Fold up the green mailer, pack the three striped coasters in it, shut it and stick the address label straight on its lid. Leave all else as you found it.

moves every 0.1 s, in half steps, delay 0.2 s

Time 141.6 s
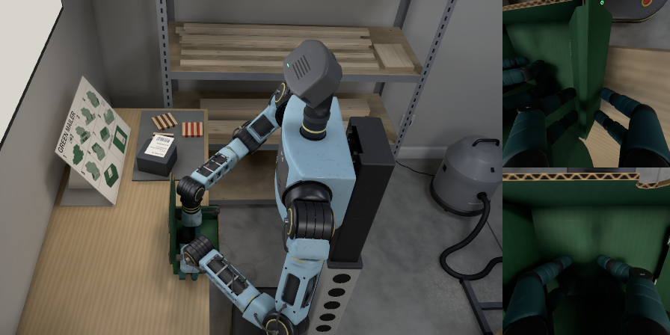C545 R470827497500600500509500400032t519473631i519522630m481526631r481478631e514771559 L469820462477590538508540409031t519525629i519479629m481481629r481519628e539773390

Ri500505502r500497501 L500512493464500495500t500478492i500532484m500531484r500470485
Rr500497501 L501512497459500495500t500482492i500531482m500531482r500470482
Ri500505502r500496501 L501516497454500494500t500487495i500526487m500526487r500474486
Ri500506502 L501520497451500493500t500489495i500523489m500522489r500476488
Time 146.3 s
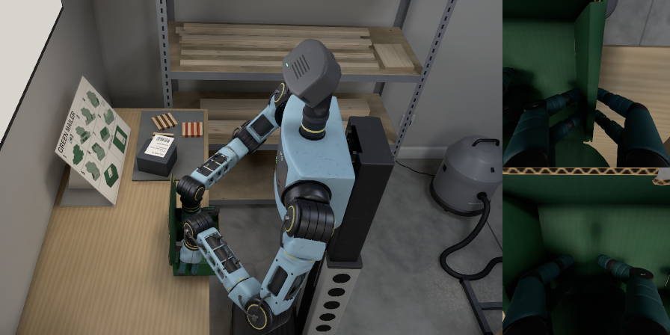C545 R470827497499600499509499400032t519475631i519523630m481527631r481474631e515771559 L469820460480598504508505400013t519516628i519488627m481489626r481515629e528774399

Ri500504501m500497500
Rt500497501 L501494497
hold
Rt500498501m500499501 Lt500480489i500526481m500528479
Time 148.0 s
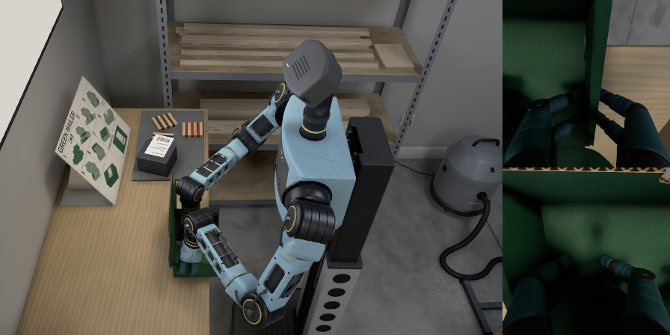C545 R470827497500600500509500400036t519473631i519526631m481525631r481473631e514771559 L469823459482598490508492401009t519517629i519492626m481493626r481515629e524775404

Rt500501500r500502499 Lt500480489m500527480r500464474
Ri500502501 L503502501t500481489
L502502499
Rm500503500r500500501 L503500498
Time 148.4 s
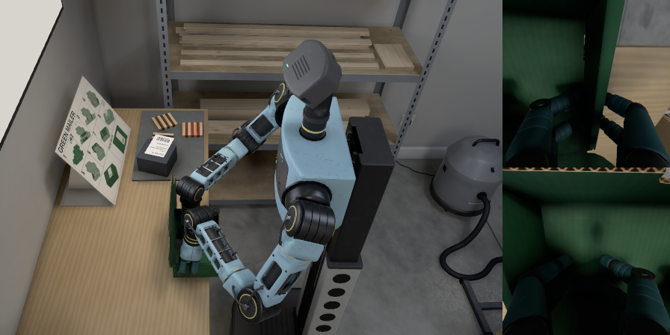C545 R470827497500600500509500400036t519473631i519526631m481525631r481474631e514771559 L469824459482597483509485402003t519513627i519494625m481494625r481513628e523775406

Rr500499501 L502500496
L502498496504500500500
L501498494516502499500
Rt500501500r500499500 L503496493526506500500
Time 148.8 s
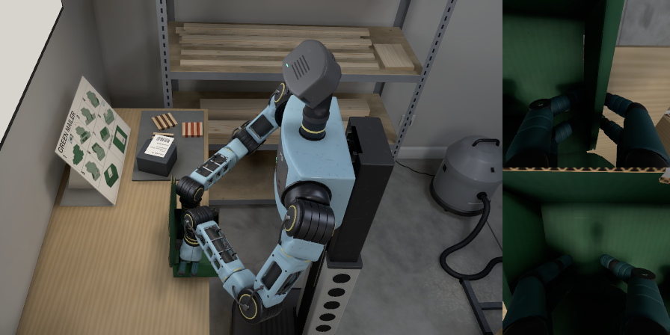C545 R470827497500600500509500400036t519474631i519526631m481525631r481475631e514771559 L469824459482597484509485402003t519513627i519494625m481494625r481513628e523775406

Rt500502499 L502494492534508502500
Rm500502501 L503494493530506502500
Ri500501501 L501494494522504501500t500483491i500528479m500528479
hold
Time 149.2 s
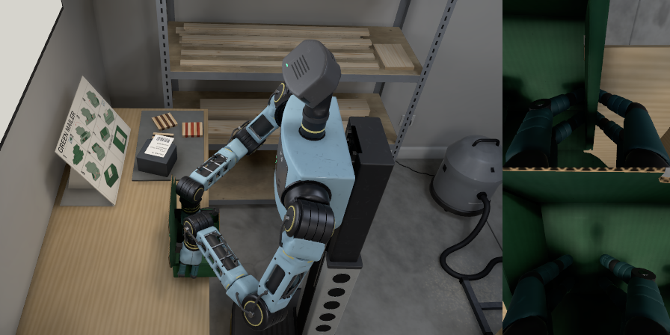C545 R470827497500600500509500400035t519475631i519526631m481526631r481475631e514771559 L469823458481598497507498400003t519513627i519493626m481494626r481512628e526775402

Rt500499500 Li500529477m500529477
hold
Rt500498500
Rt500498501
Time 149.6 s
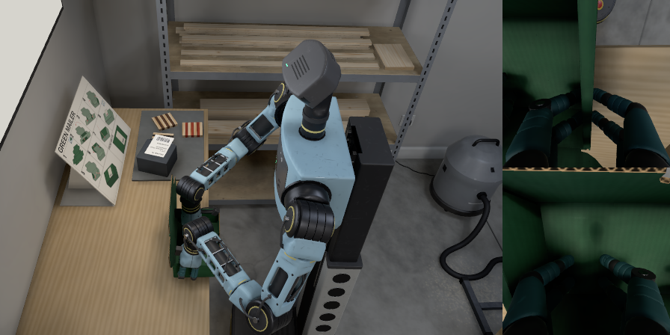C545 R470827497500600500509500400034t519476630i519526631m481526631r481475631e515771559 L469823458481598504506505400003t519512627i519493626m481493626r481512628e529774398

Rt500497501r500499501
Rm500503501
R504510500502502499500i500501501 L501496497t500489495i500523484m500523484r500472483
R506498491502504499500t499496501 L501500497t500493497i500518488m500518488r500477487
R504494491r500498501 L498502501500500500500t500496499i500514491m500515491r500481491
R498492497i500501501 L494502506499500503500t500498500i500512493m500512493r500484493
R482494513500498500500r500499500 L485502521499496506500t500499500i500510494m500510494r500486494
R465496534500494500500t501501500i500499500m500499500r500501500 L473502536498494508500t500499500i500508496r500488495
